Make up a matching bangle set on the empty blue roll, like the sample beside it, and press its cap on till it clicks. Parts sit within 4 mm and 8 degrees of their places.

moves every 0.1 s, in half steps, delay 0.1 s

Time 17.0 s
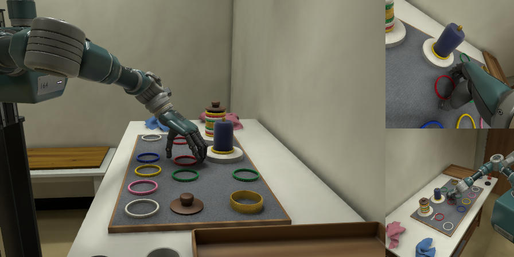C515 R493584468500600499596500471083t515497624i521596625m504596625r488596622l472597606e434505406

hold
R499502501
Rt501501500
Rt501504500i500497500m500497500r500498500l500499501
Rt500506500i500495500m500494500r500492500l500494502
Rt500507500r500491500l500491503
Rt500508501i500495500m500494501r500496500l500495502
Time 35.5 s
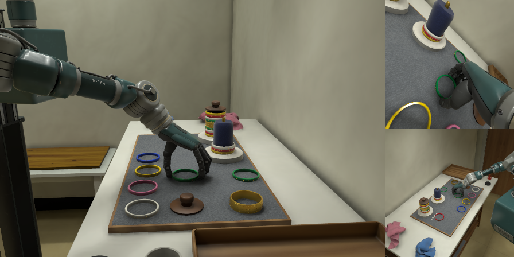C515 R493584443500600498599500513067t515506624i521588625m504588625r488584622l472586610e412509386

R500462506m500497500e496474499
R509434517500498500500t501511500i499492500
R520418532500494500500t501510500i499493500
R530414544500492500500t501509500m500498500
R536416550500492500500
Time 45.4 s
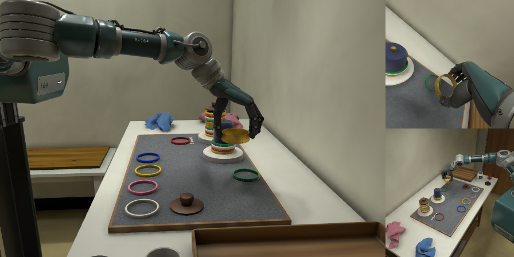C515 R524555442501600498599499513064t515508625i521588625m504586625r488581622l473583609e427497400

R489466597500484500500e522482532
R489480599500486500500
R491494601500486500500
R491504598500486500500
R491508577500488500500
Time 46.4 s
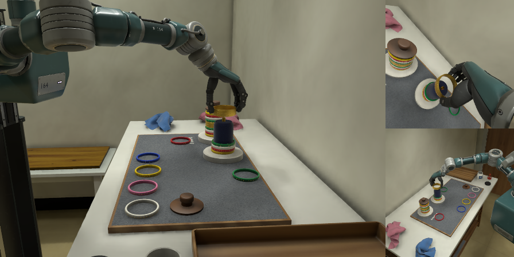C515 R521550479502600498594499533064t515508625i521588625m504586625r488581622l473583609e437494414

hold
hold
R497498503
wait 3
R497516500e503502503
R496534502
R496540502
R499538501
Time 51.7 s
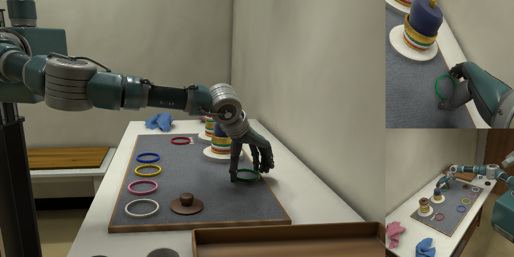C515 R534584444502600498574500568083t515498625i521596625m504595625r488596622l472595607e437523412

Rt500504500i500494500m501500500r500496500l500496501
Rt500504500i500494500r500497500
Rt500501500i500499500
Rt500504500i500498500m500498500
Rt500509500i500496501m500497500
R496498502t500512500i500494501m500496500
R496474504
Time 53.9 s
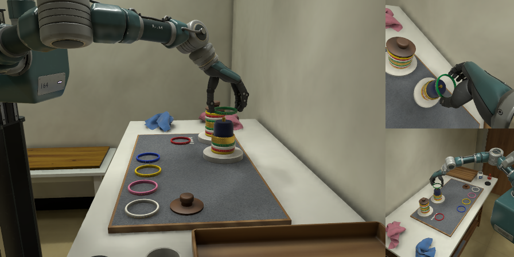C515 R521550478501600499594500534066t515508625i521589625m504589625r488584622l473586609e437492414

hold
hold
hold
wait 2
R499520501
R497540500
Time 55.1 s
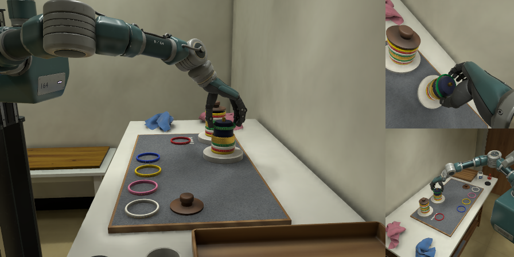C515 R520562479501600499594500533066t515508625i521589625m504589625r488584622l473586609e438497414

hold
hold
hold
hold
R497500503t500508500i500493500m500499500
R497502503t500503500i500498500
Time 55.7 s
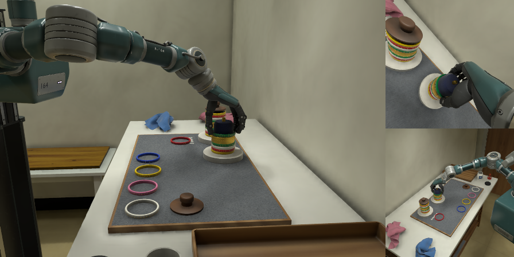C515 R520566479501600499594500533066t515508625i521589625m504589625r488584622l473586609e439499414

R497500503t500499500i500501500m500501500r500501500
R499492501t500499500i500502500m500502500r500502500l500502500
R500464503t500498500i500502500m500502500r500503500l500503500
R499434501t500498500i500502500m500503500r500503500l501500500
R494410497t500493500i500505500m500506500r500507500l501503499e487460493
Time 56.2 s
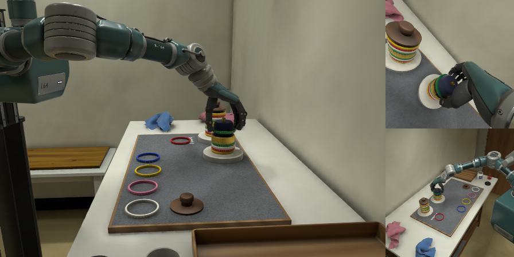C515 R521561479501600499594500533070t515506625i521592625m504591625r488586622l472588609e438498414

R485406486500504500500t500493500i500504500m500504500r500509500l500507498e481454488
R470438459500510500500m500503500e466464466
R454484429500516500500
R446516411500520500500t500499500l500503499
R444528410500522500500
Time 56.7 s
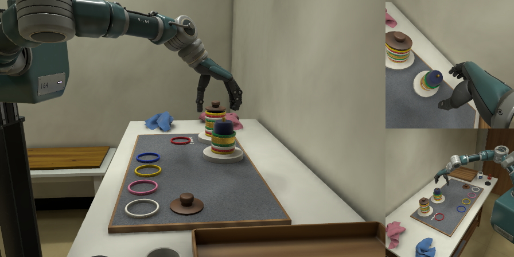C515 R513547467501600499597499525082t515498625i521596625m504596626r488596622l473595607e431489406

R443534414500522500500e440510438
R445534416499522501500e439514443
R443534414499522501500e436518446
R443536411499520501500e430518449
R443534411500520500500
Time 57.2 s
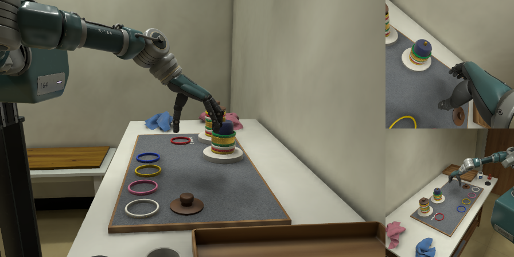C515 R498556443501600499600499505083t515498625i521596625m504596626r488596622l473596606e414492390

R445534413500520500500
R445534413499522501500
R443534414499522501500
R443534414500520500500e421526470
R445534413500520500500e421520476
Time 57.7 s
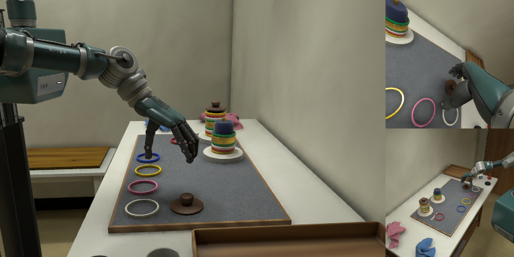C515 R484565420501600499599499486083t515498625i521596625m504596626r488596622l473596606e394499378

R446532417499522501500
R451534427499522501500
R466540449
R482542472
R494528492
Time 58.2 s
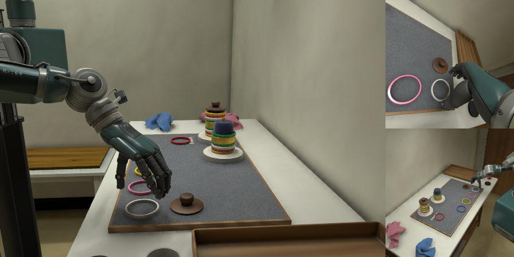C515 R472575401500600499596499470083t515498625i521596625m504596626r488596622l473596606e376505374

hold
hold
hold
R497498503
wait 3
R499516504499502499500
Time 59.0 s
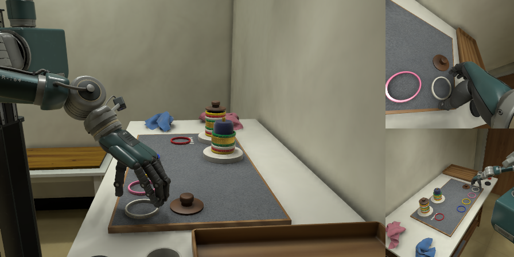C515 R472578400500600499596500471083t515498625i521596625m504596626r488596622l473596606e376506374

R499530504
R499534504500500500500
R499526504
R500514503
R499504501
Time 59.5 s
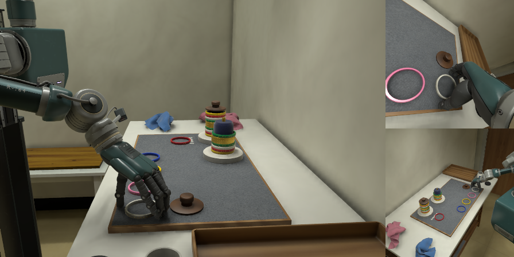C515 R472584401500600498595499470083t514497625i521596625m504596626r488596622l473596606e377508374

hold
Rt501501500
Rt501502500i500497500m500497500r500499500l500497501
Rt501508500i500495500m500492500r500493500l500496502
Rt501511500i500495500m500490500r500491500l500495502
Rt501506500i500495500m500495500r500496500l499496501
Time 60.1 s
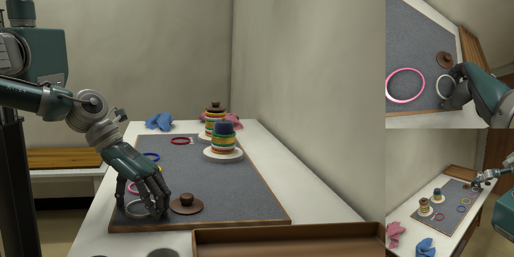C515 R472584401500600498595499470079t515498624i521592625m504592625r488592622l473592608e378508374

Rt500506500i500495500m500496500r500496500
Rt500507500
Ri500499500
Rt501512501i500497500m500497500
R499498501t501515500i500494500m500495499
R502474507m500496500r500495500l500495500
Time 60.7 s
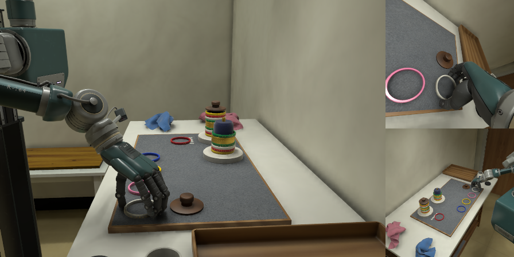C515 R472584401500600498595499470069t514503624i521587625m504587625r488586622l472588609e378508374

R509448517t501513500i499493500m500496500e501482501
R523440543499492499500t500511500m500495500l500496500
R539450569500482500500t500510500i500494500
R550460585500478500500t500509500
R554462589500480500500t500508500m500496499
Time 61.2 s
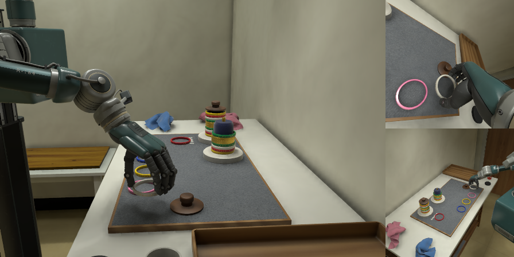C515 R477574409500600498597499476066t515506624i521587625m504586625r488581622l472583609e383504375

R553462590500480500500e576472527
R551462589500480500500t500507500i499495500m500497500e576470533
R551462589500480497500e569470534
R551462589501480499500
R551462589500480500500
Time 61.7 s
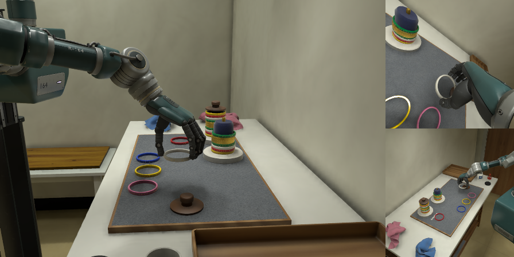C515 R491564432501600498600499495066t515505624i521587625m504586625r488581622l472583609e403496383

R551462589500480500500t499507500
R551462589500480500500
R551462589500478500500i500496500e561480554
R551462589500478497500e559482557
R551464586500478497500e557492559
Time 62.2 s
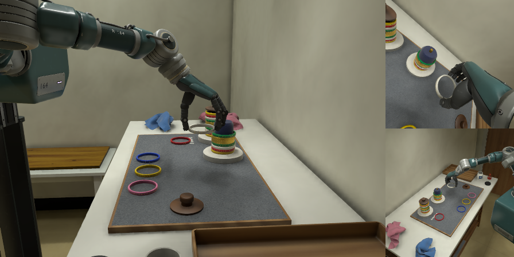C515 R506555455500600498599500514066t514505624i521587625m504586626r488581622l472583609e421491396

R550478585500480500500e555498562
R548490580500482500500
R538500568500486500500
R527506550501490499500
R514506526
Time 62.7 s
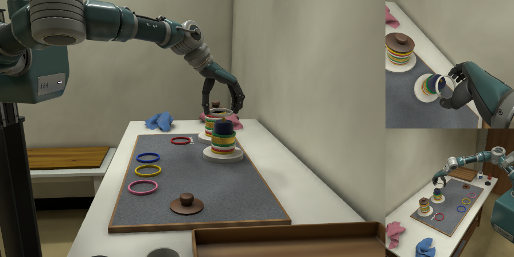C515 R519550476500600498595500531066t514505624i521587625m504586626r488581622l472583609e435490412

hold
hold
hold
hold
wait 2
R499518504
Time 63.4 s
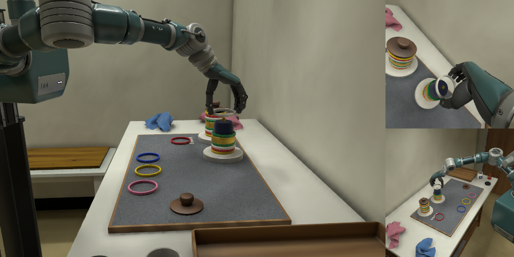C515 R521551479501600499594499533066t514505624i521587625m504586626r488581622l472583609e437492414

R499536504
R499542504
R499536504
R497538503e507512507
R499536501e506512505
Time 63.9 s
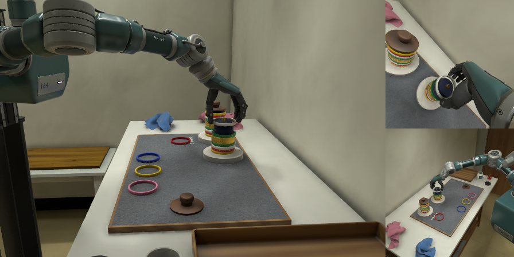C515 R521558479501600499594499533066t514505624i521587625m504586626r488581622l472583609e438496415

R499522501
hold
R497500503
hold
Rt500505500i500497500m501498499
R499500501t500502500i500499500m500499500
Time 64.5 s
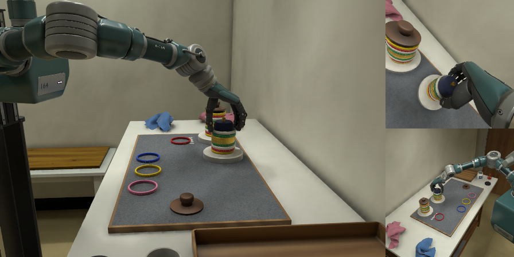C515 R521564479501600499594499533066t514505624i521587625m504586626r488581622l472583609e439497415

R499502501t500499500i500501500m500501500r500501500l500501500
R499500501t500499500i500501500m500501500r500502500l500502500
R497490503t500498500i500502500m500502500r500503500l500503500
R497464503t500498500i500503500m500503500r500503500l500503500
R496442504500498500500t500495500i500506500m500506500r500507500l501503500
